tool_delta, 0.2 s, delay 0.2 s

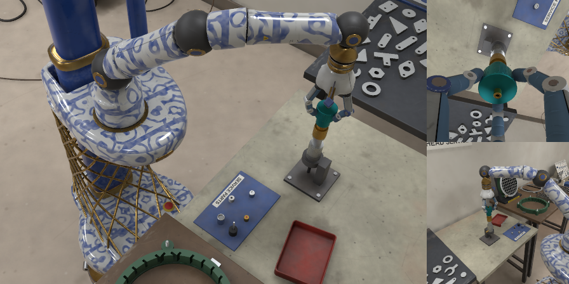R 301 928 850, 0 100 1, -64 -1 77, 46, tips 0 -31 146, 26 16 146, -27 15 146. Base. Camera 1213, 2 78 62, 100 -2 0

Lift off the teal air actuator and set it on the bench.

R500500481500500500485t500519493i478486489m522485489 B500500500
